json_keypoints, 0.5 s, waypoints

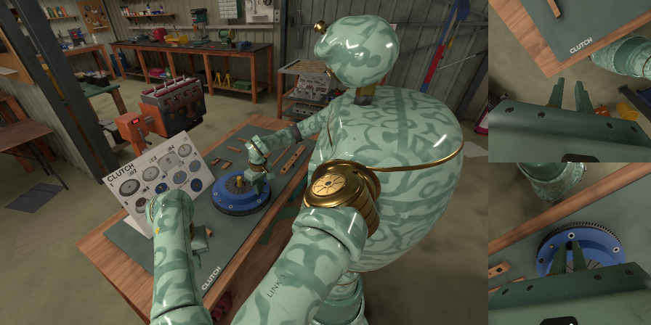R 336 -68 104, 0 0 -100, 37 93 0, 12. L 347 350 208, 0 0 -100, -79 -62 0, 21. Base. Camera 60 553 750, 38 -71 -59, -90 -43 -7
{"right": {"points": [335.9, -68.0, 223.6, 329.9, -83.3, 103.6, 341.8, -53.4, 103.5]}, "left": {"points": [346.5, 349.7, 327.8, 330.9, 336.9, 207.7, 363.2, 362.3, 207.8]}, "base": [0.0, 0.0, 0.000]}

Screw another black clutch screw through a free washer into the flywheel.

{"right": {"points": [335.8, -63.4, 209.7, 332.3, -72.7, 89.7, 339.4, -54.0, 89.7]}, "left": {"points": [346.3, 349.5, 328.0, 330.7, 336.6, 207.9, 363.1, 362.0, 208.0]}}
